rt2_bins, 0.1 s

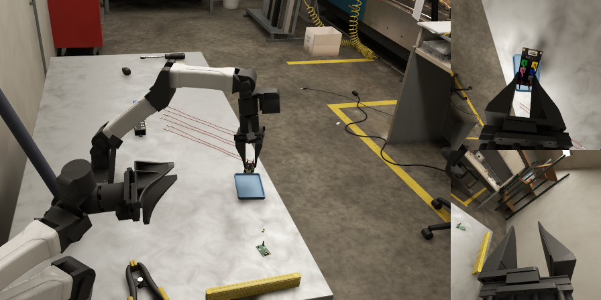R 282 -196 307, 99 -2 14, -14 -38 91, 46. L 521 112 116, 11 -19 -98, -96 25 -15, 29. Camera 275 -1005 865, 13 84 -53, 99 -12 5

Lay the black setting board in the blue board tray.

0 128 128 128 128 128 128 100 131 139 117 138 134 140 191
